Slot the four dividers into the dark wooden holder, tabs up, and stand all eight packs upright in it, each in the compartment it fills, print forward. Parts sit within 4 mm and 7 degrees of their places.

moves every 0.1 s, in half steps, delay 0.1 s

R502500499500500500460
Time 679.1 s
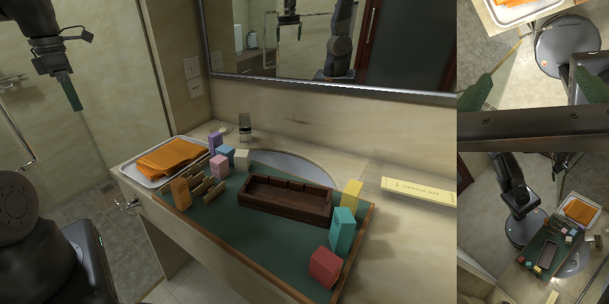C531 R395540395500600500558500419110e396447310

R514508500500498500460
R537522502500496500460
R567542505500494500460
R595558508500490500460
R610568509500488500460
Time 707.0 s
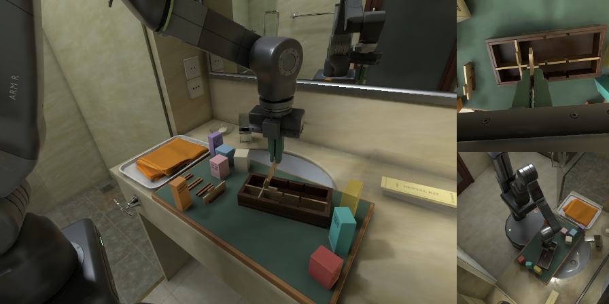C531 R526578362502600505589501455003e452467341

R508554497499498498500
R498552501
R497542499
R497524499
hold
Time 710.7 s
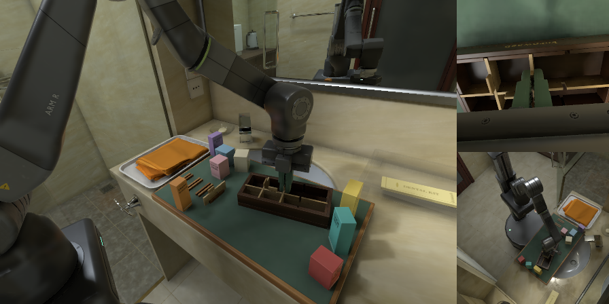C531 R528600362500600500590500456003e462477347

hold
R497500499500500500513
hold
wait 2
R500498500
hold
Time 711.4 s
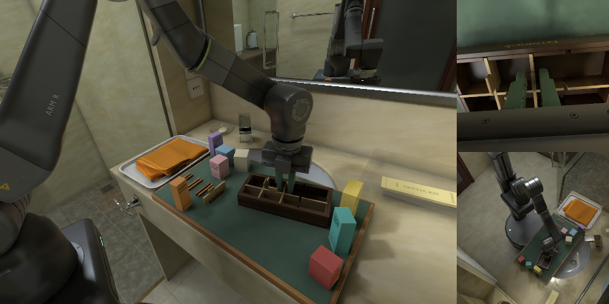C531 R528600362500600500590500456016e463477347

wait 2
R497476499
R497452499
R497436499
R493436500500500500506
R469450503500504500500
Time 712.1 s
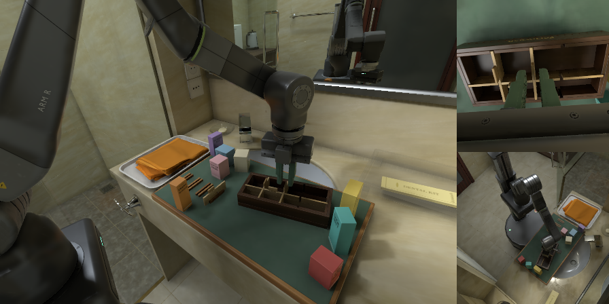C531 R528590362500600500590500456016e457472344

R439472508500510500500
R408490511500514500500
R387502512500516500500
R380508512500516500500
R381510514500516500500
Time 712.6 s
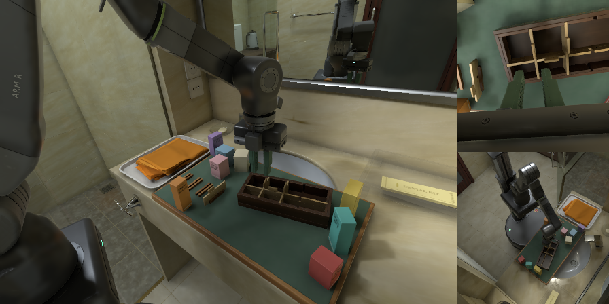C531 R506586365500600500584500446022e441462343

R387510512500516500500
R399510509501516502500
R424510508501512502500
R451510505500508500500
R475516502
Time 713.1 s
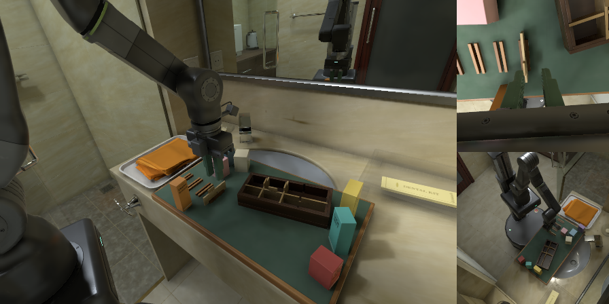C531 R480589368501600500576500435022e429457344

R492520498
R499514498
R500504500
hold
hold
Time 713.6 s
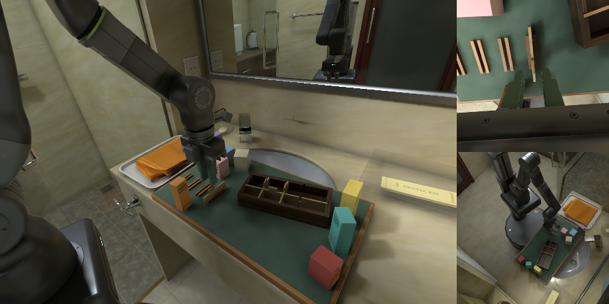C531 R479592368500600500576500435022e430458345

R500512500
R500528500
R499538498
R499538498
R499534498
R499524498
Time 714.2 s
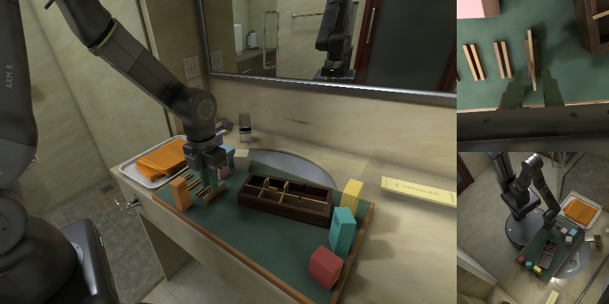C531 R479600368500600500576500435022e436462351

R499512498
R499504498501500502500
hold
R497498499500500500478
hold
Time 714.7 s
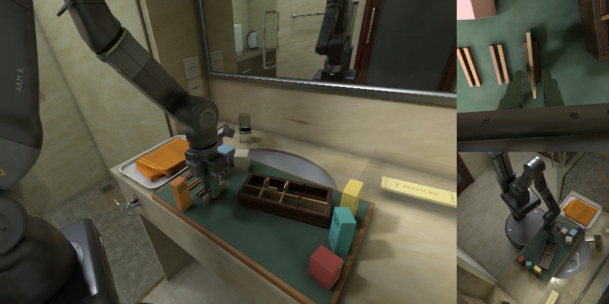C531 R479603368499600500576501435022e437463352

hold
hold
hold
hold
hold
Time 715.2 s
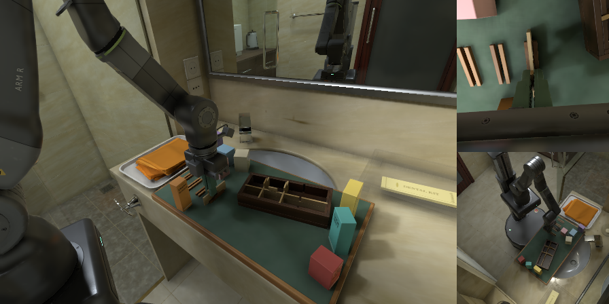C531 R479603368500600500576500435003e437463352

hold
R502474499
R503446498500506500500
R516428495500524500500
R531426492498546501500
R546446490498566501500
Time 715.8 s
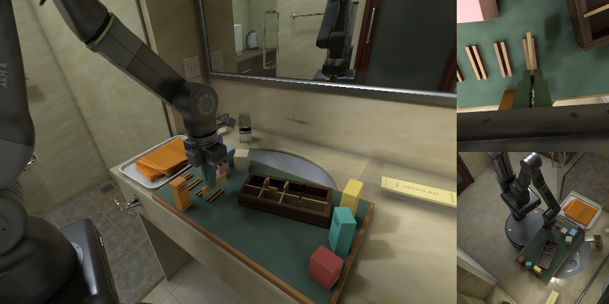C531 R481591368500600500567500426003e431458344

R557470490498582501500
R562490489499588503500
R564498488501590502500
R562500486500590500500
R561500487500590500500
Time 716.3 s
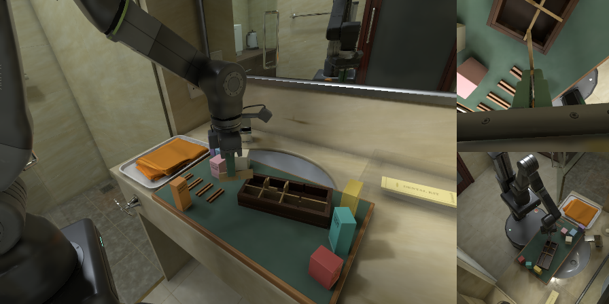C531 R497586365498600501494500400003e439461342

R562500489501590502500
R562500489501590502500
R561498487500588500500
R561498487500588500500
R562498489503590501500
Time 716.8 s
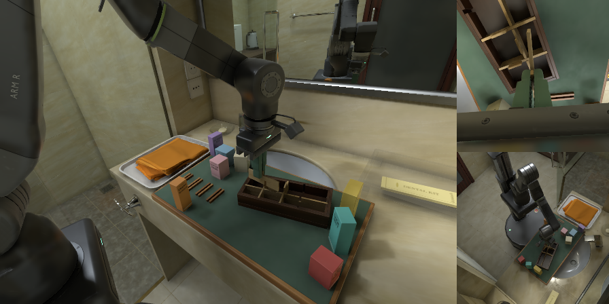C531 R515586361498600503421500438003e450466342

R562500489503590501500
R562500489502590499500
R560502490502588499500
R553506490502576499500
R542512492502562499500
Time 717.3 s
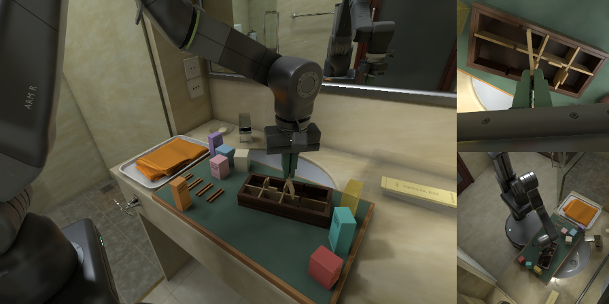C531 R532586358500600506401500517003e460472341

R527518495501542497500
R514522496499524498500
R506514498500510500500
hold
R497500499
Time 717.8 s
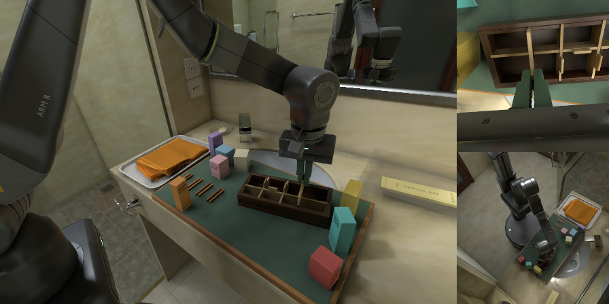C531 R538591357502600506410500544003e464476341

hold
hold
hold
R498502501
R498504501500502500500
R497506499
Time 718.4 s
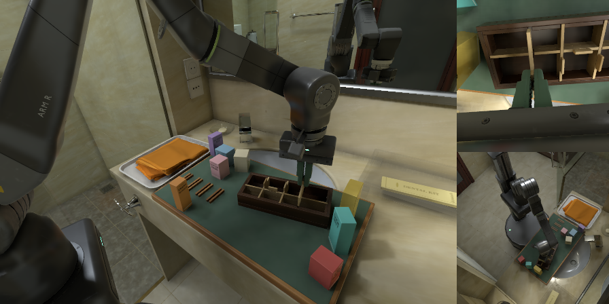C531 R538592357502600506410500544003e464476341

R497506499
R496504498
R495502496
R496504498496500500500
R497508499492500503500
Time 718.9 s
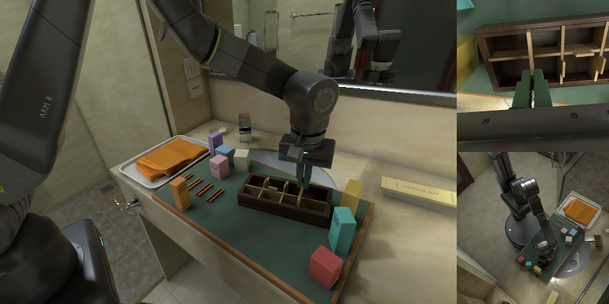C531 R537593357502600505410500544003e464477342

R498512501490500504500
R498512501
R500506500498500501500
hold
R497498499
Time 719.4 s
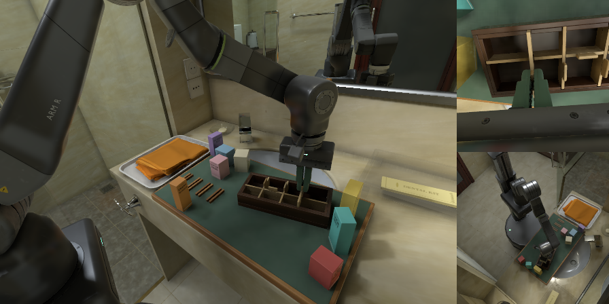C531 R538596357500600500410500544003e466479344

hold
R497500499
R497506499
R497512499
R499514498
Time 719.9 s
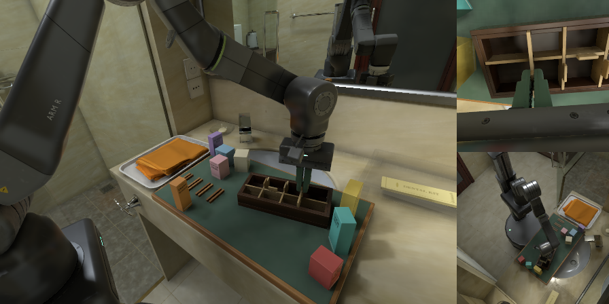C531 R537597357500600500410500544003e467480344

R499514498
R497512499
R497508499
hold
hold
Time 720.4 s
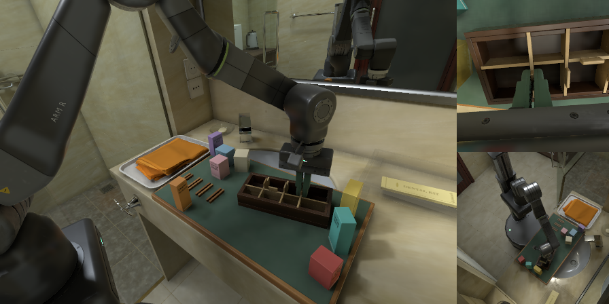C531 R538600357500600500410500544003e468481345

R498500501500500500513
hold
hold
hold
R499498498
hold
